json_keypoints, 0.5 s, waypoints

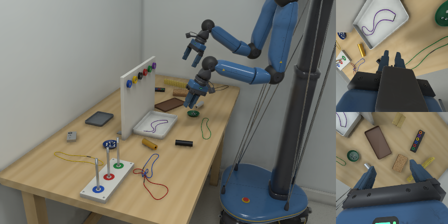R 517 -57 242, 39 14 -91, 66 -73 16, 94. L 453 334 137, 37 11 -92, -75 -55 -37, 20. Base. Camera 272 1738 756, 18 -89 -42, -98 -22 4
{"right": {"points": [470.3, -74.0, 351.5, 479.3, -14.9, 232.8, 554.4, -98.6, 251.6]}, "left": {"points": [409.0, 320.6, 247.5, 437.9, 323.0, 129.3, 468.0, 345.3, 144.0]}, "base": [0.0, 0.0, 0.000]}

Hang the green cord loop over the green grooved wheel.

{"right": {"points": [470.2, -74.0, 351.5, 479.2, -15.0, 232.8, 554.3, -98.6, 251.7]}, "left": {"points": [360.7, 290.4, 231.1, 367.9, 291.5, 109.7, 405.5, 302.6, 118.7]}}
